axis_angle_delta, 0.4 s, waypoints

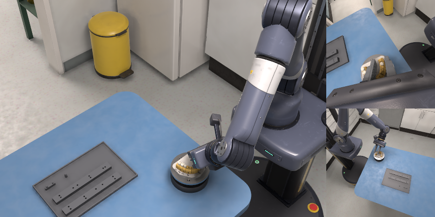R 415 2 90, -12 -67 -73, -98 18 0, 24. Base. Camera 985 540 1061, -45 -54 -72, -77 64 0

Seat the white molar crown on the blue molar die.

position: 0.3 1.7 4.7
base: 0.0 0.0 0.0
